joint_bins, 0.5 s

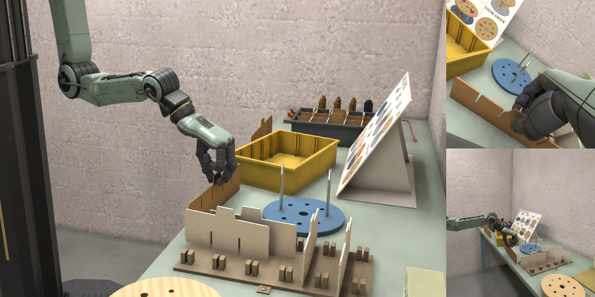R joints 39 0 101 12 -62 -19, 511 -272 90, 6 -3 -100, 92 -38 7, 8, tips 20 41 148, 31 69 150, 8 69 150, -13 49 80. Torso joints 774. Base. Camera 568 -1422 541, -4 95 -31, 100 4 0

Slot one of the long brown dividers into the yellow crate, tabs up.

128 128 128 128 128 128 0 128 131 128 128 124 128 128 124 128 128 128 128 128 128 128 128
